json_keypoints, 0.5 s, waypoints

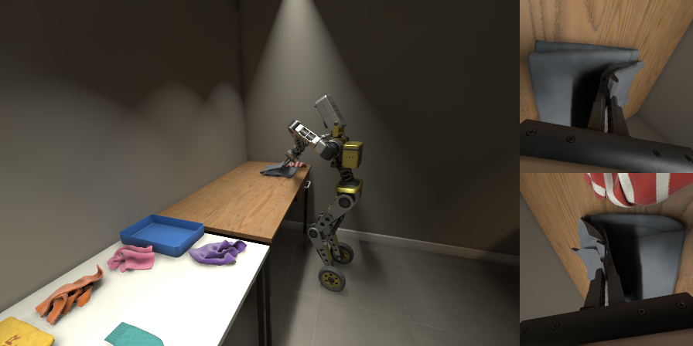R 524 -245 939, 60 33 -73, -73 -15 -67, 6. L 484 -51 940, 68 -8 -73, 73 15 66, 6. Base. Camera -311 1650 1430, 51 -81 -29, -85 -52 -3
{"right": {"points": [452.4, -285.4, 1027.0, 533.6, -243.4, 948.2, 514.4, -247.3, 930.7]}, "left": {"points": [403.1, -41.4, 1027.8, 494.1, -48.9, 948.7, 474.7, -52.8, 931.3]}, "base": [0.0, 0.0, 0.000]}

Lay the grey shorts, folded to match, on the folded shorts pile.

{"right": {"points": [409.0, -293.9, 985.8, 496.8, -250.7, 915.2, 480.6, -254.0, 897.2]}, "left": {"points": [360.0, -50.4, 986.5, 457.5, -55.8, 915.6, 440.9, -59.1, 897.4]}}
